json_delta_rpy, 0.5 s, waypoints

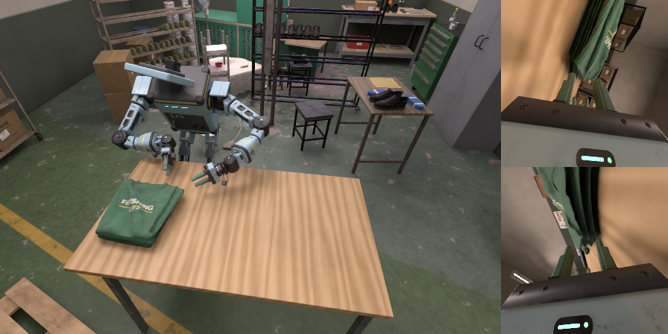R 557 35 71, 93 25 -26, -25 -5 -97, 41. L 633 225 87, 47 -84 -29, 15 -25 96, 35. Base. Camera 1582 641 1045, -75 -10 -65, -14 99 1

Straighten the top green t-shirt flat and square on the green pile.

{"right": {"position": {"x": 4.6, "y": 43.1, "z": -4.1}, "rotation": {"roll": -0.1, "pitch": -0.2, "yaw": -2.7}}, "left": {"position": {"x": 26.0, "y": 3.6, "z": 3.2}, "rotation": {"roll": -0.1, "pitch": 0.0, "yaw": -7.0}}, "base": {"forward": 0.1, "left": 0.0, "turn_left": 0.0}}
